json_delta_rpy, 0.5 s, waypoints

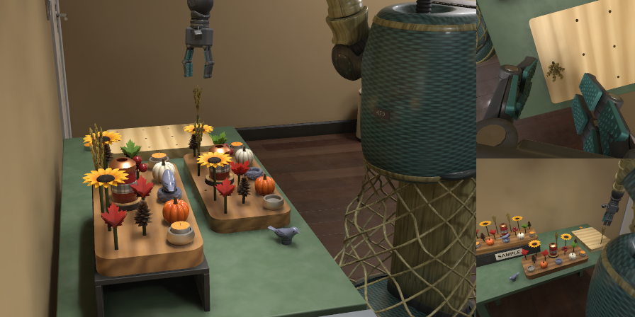R 424 -600 249, 14 10 -99, 57 -82 0, 56. Camera 1636 1154 746, -58 -73 -35, -79 62 0

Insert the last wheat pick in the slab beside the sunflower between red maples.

{"arm": {"position": {"x": 8.1, "y": 5.7, "z": -57.5}, "rotation": {"roll": -0.1, "pitch": 0.1, "yaw": 0.0}}}
